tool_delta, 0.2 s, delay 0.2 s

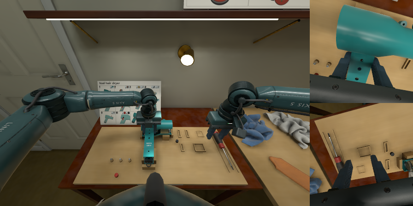R 251 373 255, -1 100 0, -100 -1 0, 40. L -28 443 334, 0 100 0, 100 0 1, 43. Base. Head 0 38. Camera 1289, 0 61 79, 100 0 0

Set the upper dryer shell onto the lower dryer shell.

R499501502500500500500 L500501511500500502490 B500500500
